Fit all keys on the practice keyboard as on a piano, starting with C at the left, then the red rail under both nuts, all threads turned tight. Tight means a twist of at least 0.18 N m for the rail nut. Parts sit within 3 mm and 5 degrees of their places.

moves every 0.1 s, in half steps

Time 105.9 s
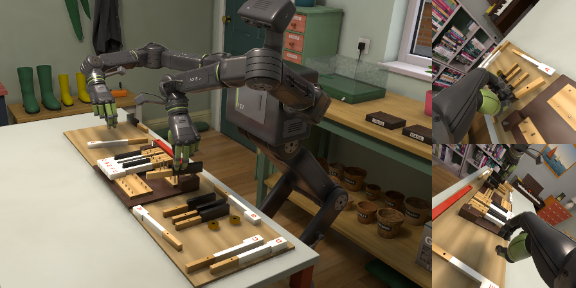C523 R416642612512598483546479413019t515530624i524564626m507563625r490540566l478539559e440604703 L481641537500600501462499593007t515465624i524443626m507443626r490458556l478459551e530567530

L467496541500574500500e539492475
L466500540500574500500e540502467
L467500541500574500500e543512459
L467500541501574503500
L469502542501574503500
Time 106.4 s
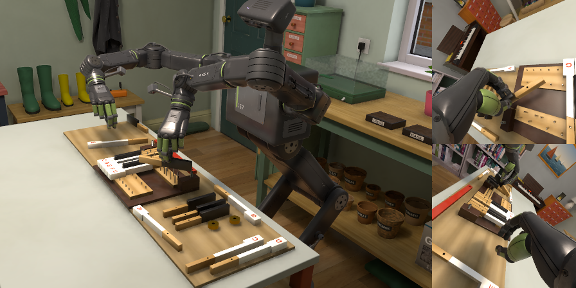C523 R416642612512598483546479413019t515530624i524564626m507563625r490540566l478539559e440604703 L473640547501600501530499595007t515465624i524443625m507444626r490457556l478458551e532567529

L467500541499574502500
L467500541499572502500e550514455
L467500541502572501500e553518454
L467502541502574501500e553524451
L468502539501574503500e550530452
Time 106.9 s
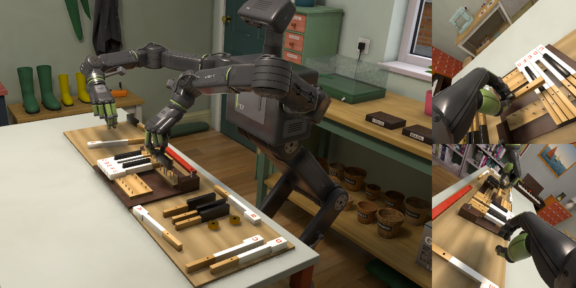C523 R416642612512598483546479413019t515530624i524564626m507563625r490540566l478539559e440604703 L464640559500600501588499548007t515465624i524443625m507444626r490457556l478458551e535570524

L467500541501574503500e546530454
L467502541501574503500e541534458
L467502541501574503500
L468502539502574501500
L466500540501574503500
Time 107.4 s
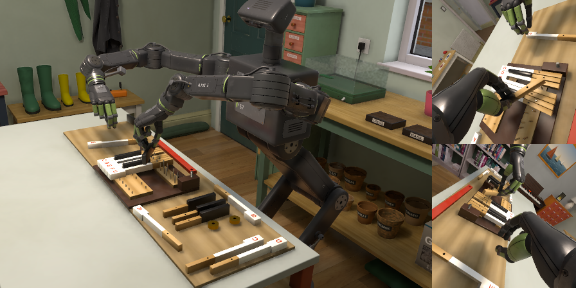C523 R416642612512598483546479413019t515530624i524564626m507563625r490540566l478539559e440604703 L455640570500600502598501480007t515465624i524443625m507444626r490457556l478458551e534577521

L466502540501574503500
L467504541499574502500
L468504539499574502500
L471506538501570503500
L475510536501562503500e482554502
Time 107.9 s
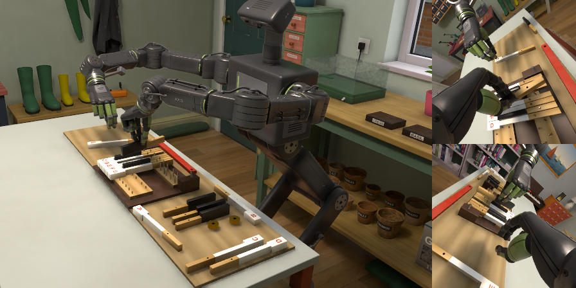C523 R416642612512598483546480413019t515530624i524564626m507563625r490540566l478539559e440604703 L448640579500600503569502428007t515465624i524443625m507444626r490457556l478458551e523592524

L483524525499540502500
L492534512499520502500
L498526503
L499510502
hold
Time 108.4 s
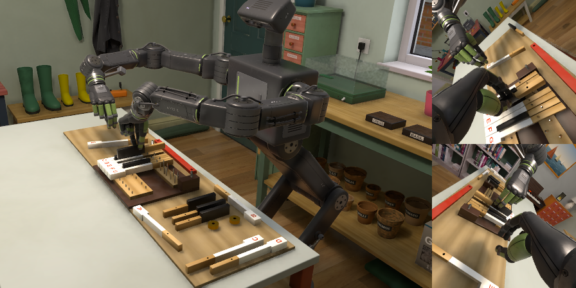C523 R416642612512598483546480413019t515530624i524564626m507563625r490540566l478539559e440604703 L445645582499600503554503416007t515465624i524443625m507444626r490457556l478458551e519598527

hold
L499506504498502503500
L502512504495502507500t502484495i499506498
L502512504
L501510503
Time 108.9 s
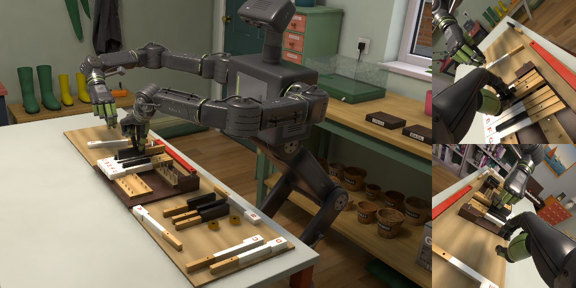C523 R416642612512598483546479413019t515530624i524564626m507563625r490540566l478539559e440604703 L446647582496600501553503415007t516465625i524443626m507444626r490457556l478458551e519598526

L498508503
L496508502
L498508503
L501508503
L501506503
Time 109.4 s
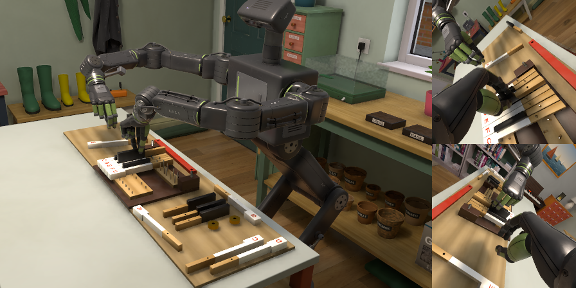C523 R416642612512598483546479413019t515530624i524564626m507563625r490540566l478539559e440604703 L446649582496600501553503415007t516465625i524443626m507443626r490457556l478458551e519599526

hold
hold
L496506502501500498500
L497512501503500499500
L499516502
L499514502m498509495
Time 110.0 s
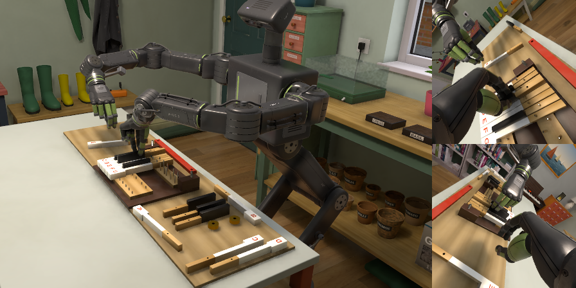C523 R416642612512598483546479413019t515530624i524564626m507563625r490540566l478539559e440604703 L446651582496600502553504415007t516465625i524443626m507443626r490457556l478458551e519601526

L499514502
L498512503
hold
hold
hold
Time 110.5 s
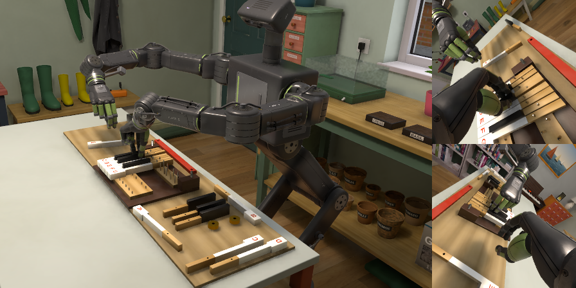C523 R416642612512598483546479413019t515530624i524564626m507563625r490540566l478539559e440604703 L446653582496600502553504415007t516465625i524443626m506443626r490457556l478458551e519602526

R484502523493500495500 Lt501492498i499503499m500504498
R471502543488500492500 Lt499500500i500501500m500501500
R467504548488500492500 L498500503t500502500i500498500m500498500
R473504540490498493500 L499494502t500504500i500496500m500496500
R484504523 L501472496501496498500e536486469
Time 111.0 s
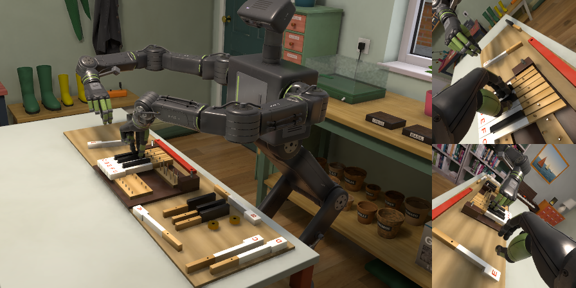C523 R411642620517595475544470416019t515530624i524564626m507563625r490540566l478539560e441607706 L445652582496600502553504415012t515468625i524441626m506441626r490457556l478458551e519602526

L505454482501488498500t500500499i500498500r500501501l500500501e545470463
L518462438501464498500t500501500i500497500m500496500r500502504l501502503e578464439
L531482395501438498500r500501503l501503504
L538494373501426498500m500498499r500502506l500501504
L538498371501424498500r500500504l500500503
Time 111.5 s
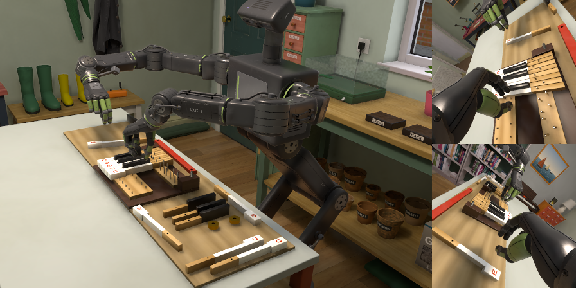C523 R411641621517595475545470416019t515530624i524564626m507563625r490540566l478539560e441607705 L452645557497600502586504449019t515470625i524437626m506436625r490459561l478460556e535592515

L535500374501422498500r500500504l500500503e616478451
L535500374501422496500t500498500i500501500m501502500r500500502e608480462
L535500374501422496500r500500502e596494469
L536502372501422496500r500500502l501500501e587498475
L538502371499422497500i500501500l501500501
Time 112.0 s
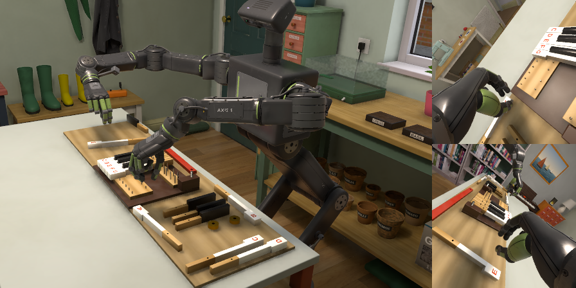C523 R410642621517595475545470416019t515530624i524564626m507563625r490540566l478539560e441607706 L462645522498600501598502519016t515469625i524437626m507438625r490459565l478460558e555585508

L535506374499424497500r500501501
L531526391501432496500
L524548412501446496500
L513558449498468496500e521524490
L505550482498486499500e518524491
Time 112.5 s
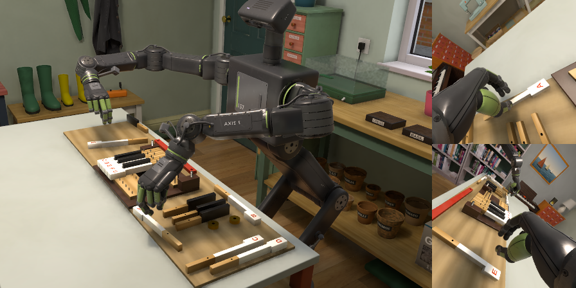C523 R410642621517595475545470416019t515530624i524564626m507563625r490540566l478539560e441607705 L468654498500600500578500562016t515469625i524438626m507438625r490460566l479460559e559588507

L500528500
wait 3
L499502504
R496504502
L500504507
hold
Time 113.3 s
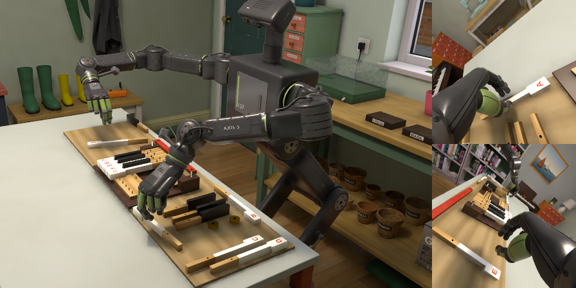C523 R410642621517595475545470416019t515530624i524564626m507563625r490540566l478539560e441607705 L468656498500600500578500563016t515469625i524438626m507438625r490460566l479460559e559589506

L499502504
hold
hold
L499508504499500497500
L499518504
L499524504
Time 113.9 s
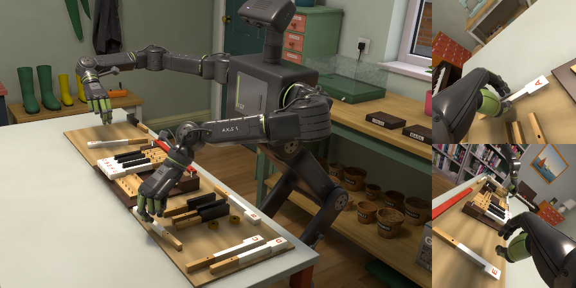C523 R410642621517595475545470416019t515530624i524564626m507563625r490540566l478539560e441607705 L468659498501600500578499563016t515469625i524438626m507438625r490460566l479460559e558590506

L501524503
L501520503
L501516503
L499510504
hold
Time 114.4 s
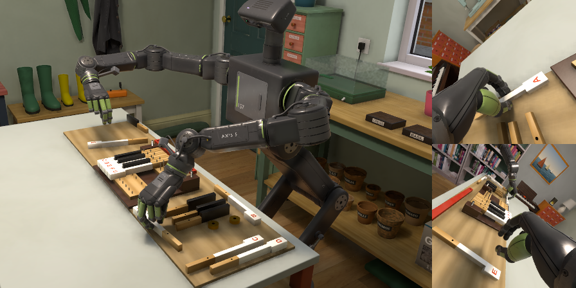C523 R410642621517595475545470416019t515530624i524564626m507563625r490540566l478539560e441607705 L468663498501600500578499563016t515469625i524438626m507438625r490460566l479460559e557592506

hold
Lt500494500i500506500m500505500
hold
Lt500493500i500507500m500505500
Lt500495498i499503499m499501499
Lt500490496i499504498m499503498r500500499l500500499
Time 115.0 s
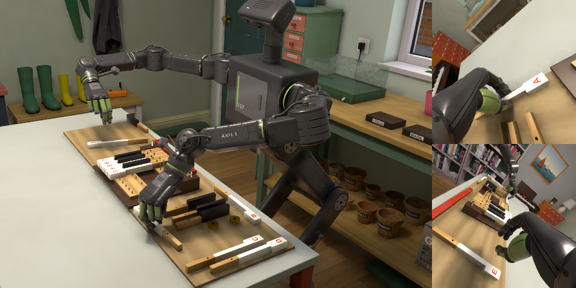C523 R410642621517595475545470416019t515530624i524564626m507563625r490540566l478539560e441607705 L468663498501600500578499563009t515466626i524443626m507442626r490460566l479460559e557592506

Lt501484494i498507497m499506497r500500497l500500497
Lt502484495i498508497m500507497
Lt502485495r500500497
Lr500500497l501499498
Ll501499498
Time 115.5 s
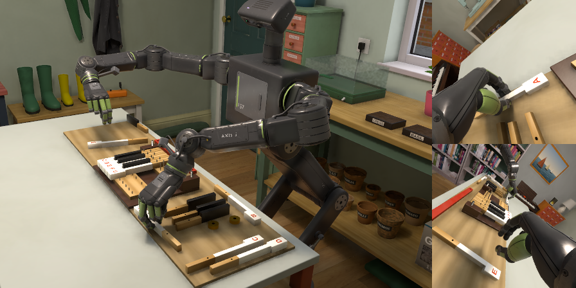C523 R410642621517595475545470416019t515530624i524564626m507563625r490540566l478539560e441607705 L468663498501600500578499563007t515464624i524442626m507441625r490460562l479460556e557592506

Lr500500497l501499498
Ll500500498
Lr500499497l500500498
L499496504
L499474504l500499498
L500448507500498500500m499507497r500499499
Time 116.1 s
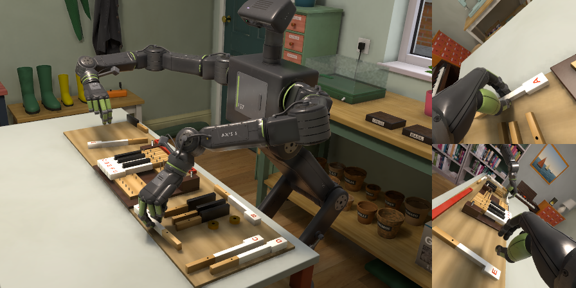C523 R410642621517595475545470416019t515530624i524564626m507563625r490540566l478539560e441607705 L468662498501600500578499563007t515464624i524442626m507441625r490459558l479459552e558591506

L494420527500486500500e519466504
L487406551500470500500e498450513
L475432582501450498500r499499499
L469472602499434497500
L466494610498426499500
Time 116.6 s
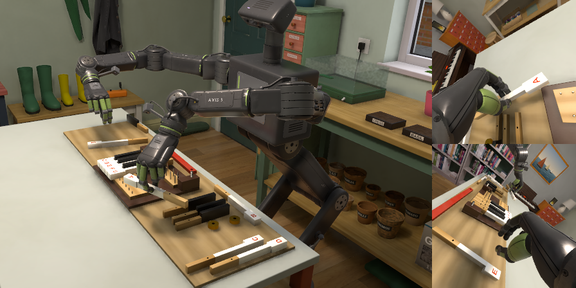C523 R410642621517595475545470416019t515530624i524564626m507563625r490540566l478539560e441607705 L465644511501600501557499582007t515464624i524442626m506442625r490458556l478458551e545579514

L468500611498424499500e408488556
L469502609498424499500e410496564
R499502502 L469502609498424499500e417508569
L469502609497426501500e424518572
L470502608497428501500e434514579
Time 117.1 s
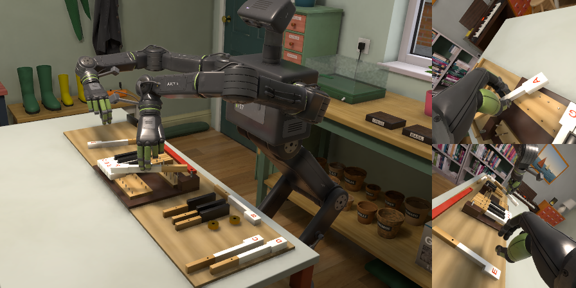C523 R410642621517595475545470416019t515530624i524564626m507563625r490540566l478539560e441607705 L457643543502600500484501599007t515464624i524442626m506442625r490458556l478458551e514580538

L469504602497430501500e444530571
L471510589497438501500e457544556
L480526557497460501500
L489534524500482500500
L494524505
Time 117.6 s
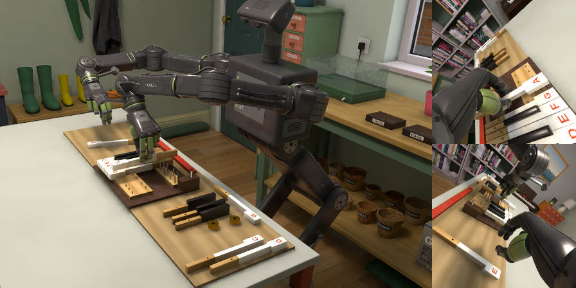C523 R410642621517595475545470416019t515530624i524564626m507563625r490540566l478539560e441607705 L452648562503600499442503582007t515464624i524442626m506442625r490458556l478458551e501590559

hold
hold
hold
L494506501496502502500
L494510498495502504500e514502454
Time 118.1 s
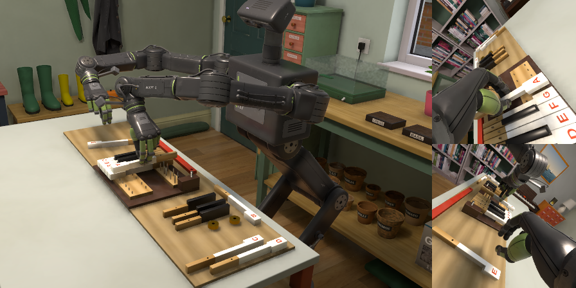C523 R410642621517595475545470416019t515530624i524564626m507563625r490540566l478539560e441607705 L452649562502600499442502582007t515464624i524442626m506442625r490458556l478458551e501591559

L496510499e517506451
L497510501
L496508502
L494508501
L494508501
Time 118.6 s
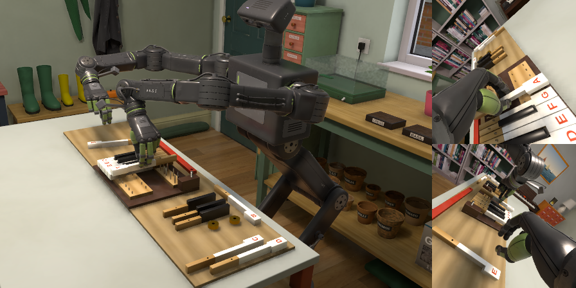C523 R410642621517595475545470416019t515530624i524564626m507563625r490540566l478539560e441607705 L451651561501600497443503582007t515464624i524442626m506442625r490458556l478458551e501593558

L496508502
hold
hold
L496502502
hold
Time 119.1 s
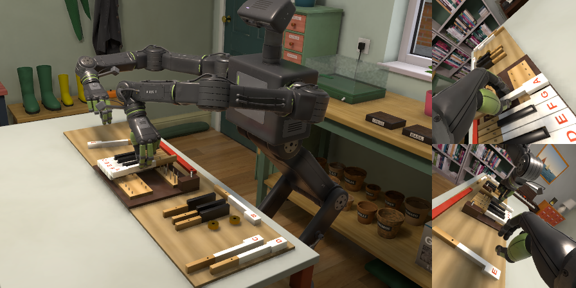C523 R410642621517595475545470416019t515530624i524564626m507563625r490540566l478539560e441607705 L451652561501600497443503582007t515464624i524442626m506442625r490458556l478458551e501593557

hold
L498508503498500503500
L497512505e516504455
L497516505499502502500e513512456
L496516502e513514456
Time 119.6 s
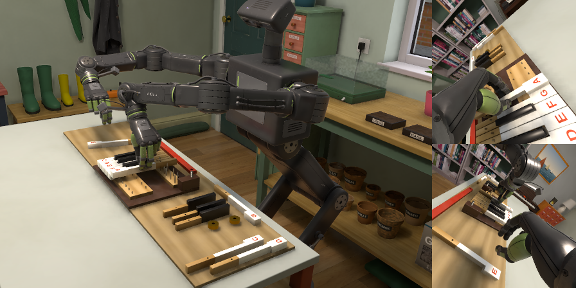C523 R410642621517595475545470416019t515530624i524564626m507563625r490540566l478539560e441607705 L451654562499600496443502582007t515464624i524442626m506442625r490458556l478458551e501596557

L496514502e514508459
L496510502501500498500e514502461
Le517494461
hold
hold
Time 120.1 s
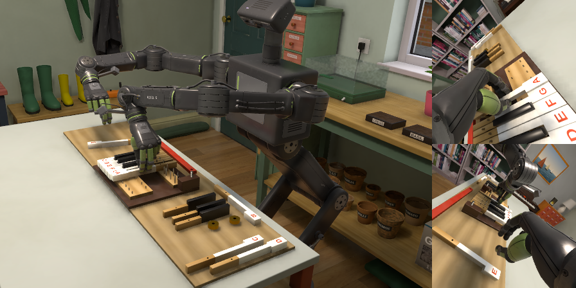C523 R410642621517595475545470416019t515530624i524564626m507563625r490540566l478539560e441607705 L451656561500600497444502583007t515464624i524442626m506442625r490458556l478458551e500597556

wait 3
L494500501
hold
hold
Lt502490497i499507498m500506498
Lt501496499i500502499m500502499
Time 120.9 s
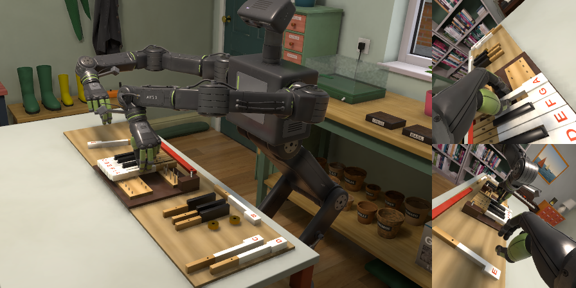C523 R410642621517595475545470416019t515530624i524564626m507563625r490540566l478539560e441607705 L451656561500600497444502583007t515464624i524442626m506442625r490458556l478458551e500597556

L494502501t500501500i500499500m500499500
Lt500503500i500496500m500497500
Lt500503500m500496500
L496502502
Lt500503500m500499500
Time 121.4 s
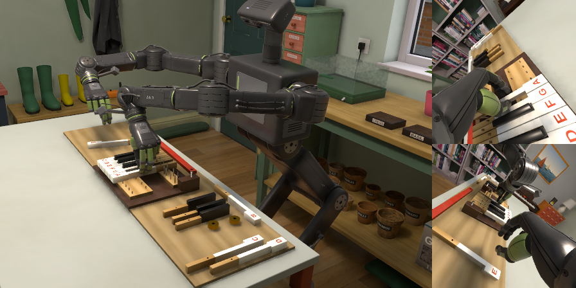C523 R410642621517595475545470416019t515530624i524564626m507563625r490540566l478539560e441607705 L451656561500600497444502583013t514466624i524438626m506437625r490458556l478458551e500597556

Lm500501500
Lt501504500
L496500502
L495494504t501505501
L497470505e518470464
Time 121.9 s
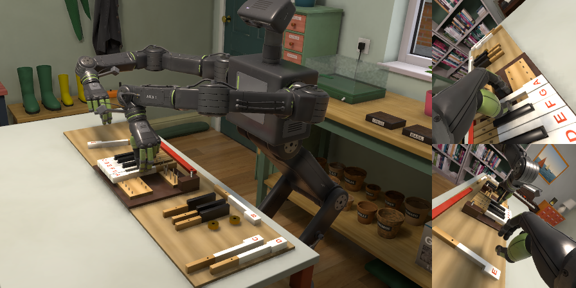C523 R410642621517595475545470416019t515530624i524564626m507563625r490540566l478539560e441607705 L451655561500600497444502583016t515469624i524438626m506438625r490458556l478458551e500597556

L502450501498504499500t500506501i500497500m500498500r500501502l500501501e529446457
L532452485498522499500t500502500r500500504l500501503
L561466471500540500500t500499500i500498500r500501503l500501503e575428384
L579476462501550498500r500501506l501501505e595412383
L594488455499558497500e613412388
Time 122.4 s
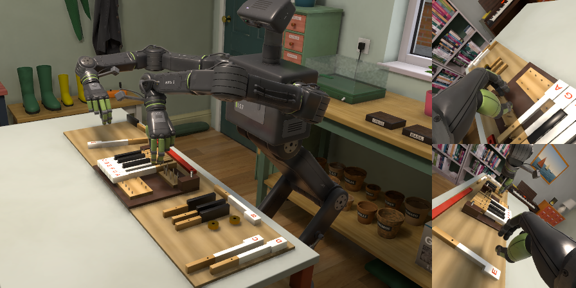C523 R410642621517595475545470416019t515530624i524564626m507563625r490540566l478539560e441607705 L465644554499600497471503596020t515471625i524436626m506436625r490459562l478460556e511580543

L605498453501564496500r500501505l500500503e632436382
L613502451501570496500r500500502l500500502e655464373
L618504448501574496500t500498499i500502499m500501499r500500502l500501502e678490374
L617502449501572496500t500493499i499505499m500503499r500499500l501501501e703508384
L612502453501568496500t500499500i500501500m500501500r500500501l501500501e722522405
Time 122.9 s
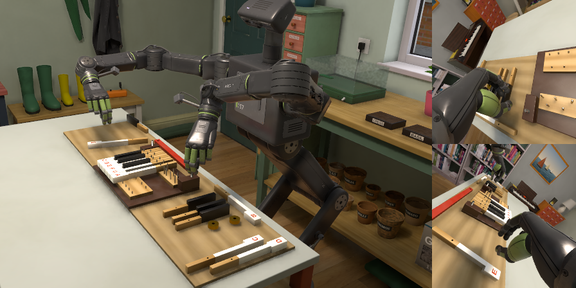C523 R410642621517595475545470416019t515530624i524564626m507563625r490540566l478539560e441607705 L495644539499600498535502593013t515467624i523439625m506438625r490459566l479461559e546570518

L603502459501564496500t500496499i500502500m500502500r500500499e738546428
L578500471502550497500t500502500i500499500m500500501r500500501
L538502487501526498500
Li500499500m500499500
hold
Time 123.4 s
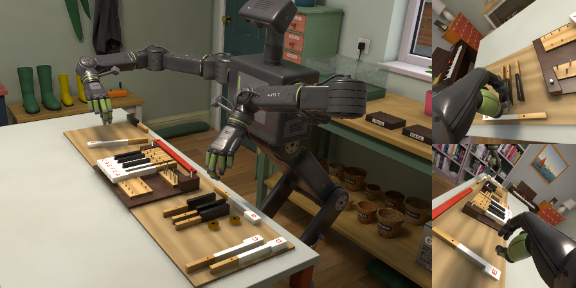C523 R410642621517595475545470416019t515530624i524564626m507563625r490540566l478539560e441607705 L509645533500600500561501579015t515468624i523438625m506438625r490459566l479461559e577576509

L495500504
hold
B499500500
B491500500
L498500503498500499500 B478500500
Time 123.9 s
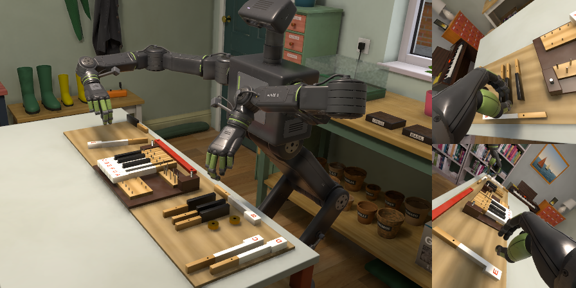C523 R411642622518595475545470416019t515530624i524564626m507563625r490540566l478539560e442607706 L510645533500600500561500579015t515468624i523438625m506438625r490459566l479461559e578576509

B470500500
L507494512 B473500500
B486500500
hold
hold
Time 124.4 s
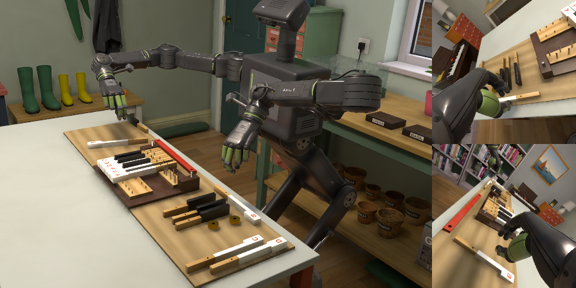C523 R422641630516595474545469416019t515530624i524564626m507563625r490540566l478539560e450607712 L520643541499600498561502579015t515468624i523438625m506438625r490459566l479461559e586576515

hold
hold
hold
hold
hold
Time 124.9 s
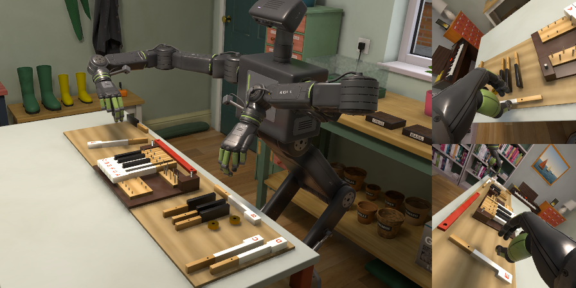C523 R419642627517595475545470416019t515530624i524564626m507563625r490540566l478539560e450607711 L518644539500600499561501579015t515468624i523438625m506438625r490459566l479461559e586576515

hold
hold
R497502501500500500500 L508502481500516500500
L521506459501532498500e658608489
L531528444503542499500
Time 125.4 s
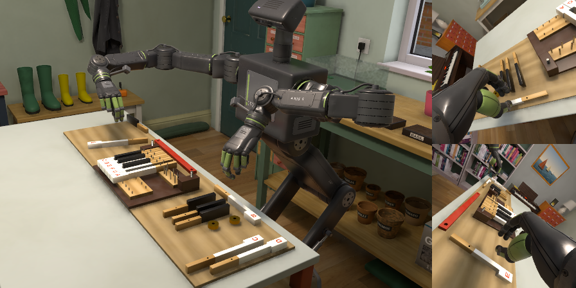C523 R419642628517595475545469416019t515530624i524564626m507563625r490540566l478539560e450607712 L521645533501600500573500569015t515468624i523438625m506438625r490459566l479461559e596583513

R499502502 L532552439503544499500
L519558462500530500500
L505548486498512499500
L496528502
hold
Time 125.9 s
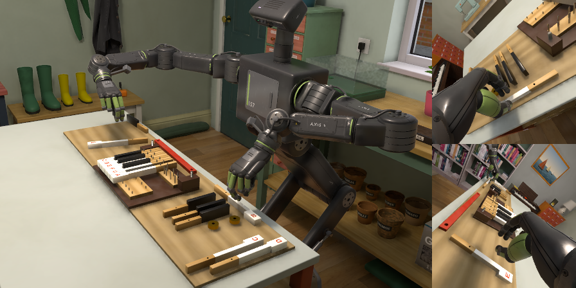C523 R420642628517595474545469416019t515530624i524564626m507563625r490540566l478539560e450607712 L525656526501600500584499554015t515468624i523438625m506438625r490459566l479461559e614598515

L495504504500500500500
L496502502
hold
hold
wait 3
L492502504
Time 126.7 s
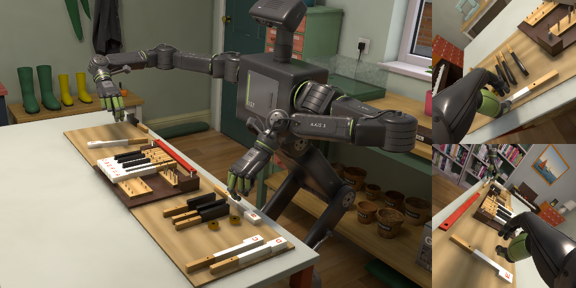C523 R420642628517595475545470416019t515530624i524564626m507563625r490540566l478539560e450607712 L525656526501600500584499554015t515468624i523438625m506438625r490459566l479461559e614598515

hold
hold
hold
L498510503
L498520503500498500500
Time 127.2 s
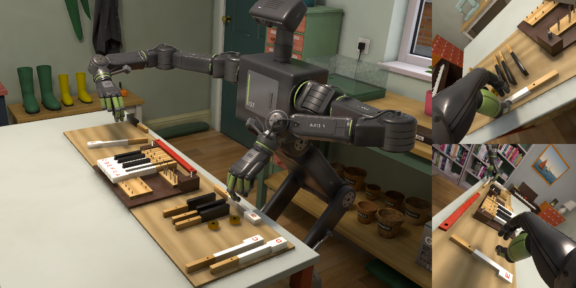C523 R420642628517595475545470416019t515530624i524564626m507563625r490540566l478539560e450607712 L525657526501600500584499555015t515468624i523438625m506438625r490459566l479461559e613598515

L496526502
L495526504
L495522504
L495516504t500496500i500504500m500505500e540534513
L495510504
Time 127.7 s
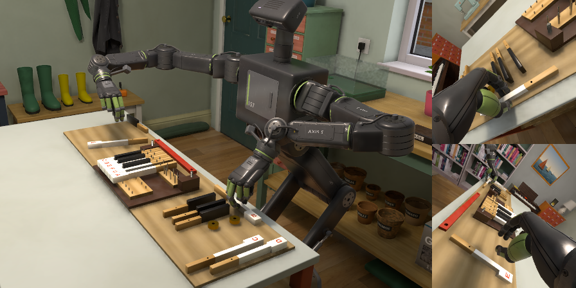C523 R420642628517595475545470416019t515530624i524564626m507563625r490540566l478539560e450607712 L525662526500600500584500555014t515468624i524439625m506439625r490459566l479461559e613600515

L494506501i500505500m500505500
Lt500501500i500505500m500500499
Lt500498499i500501499m500501499
Lt500492498i499502499m500503499r500500498l500500499
Lt501486496i499504498m500506498r500500497l500500497
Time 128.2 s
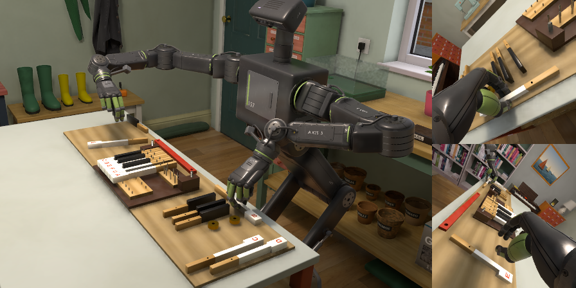C523 R420642628517595475545470416019t515530624i524564626m507563625r490540566l478539560e450607712 L525663525500600500583500555009t515466624i523442625m506442625r490459565l479461559e613601514

Lt501485496i499506498m499507498r500500497
Lt501487496i499507498m499507497r500500497l501500497
Lr500500497
Lr500500497l501499498
Lm500507497r500500497l500500498
L498504503
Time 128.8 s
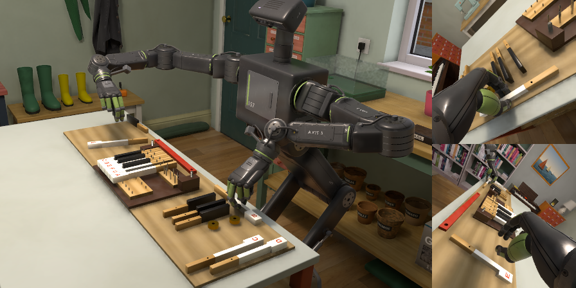C523 R420642628517595475545470416019t515530624i524564626m507563625r490540566l478539560e450607712 L525663525500600500583500555007t515465624i524443625m506442625r490460560l479460554e613601514

Lr500499497l500500498
hold
hold
L497476505r500499498l500499499
L491446506500504500500
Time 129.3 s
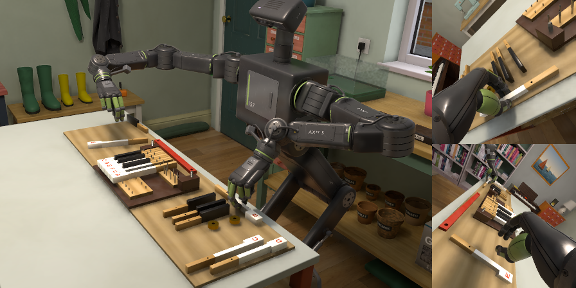C523 R420642628517595475545470416019t515530624i524564626m507563625r490540566l478539560e450607712 L525661525500600500583499555007t515465624i524443625m507442625r490459557l479460552e613601515

L468416515500516500500
L443406527501532498500r499499499l500499499
L410434540500552500500
L384472549502570501500
L376496551502576501500e425478490
